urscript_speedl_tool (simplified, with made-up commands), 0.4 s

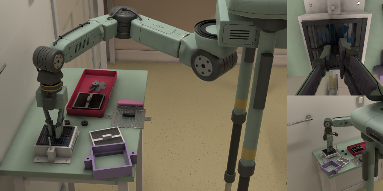R -282 889 1173, -2 100 -7, 99 1 -12, 12. Base. Camera 1690, 0 54 84, 100 0 0

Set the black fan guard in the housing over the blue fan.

speedl(in_tool([0.000, 0.000, -0.007, 0.00, 0.00, 0.00]), a=5)
rq_move(239)
set_base([0.000, 0.000, 0.000])
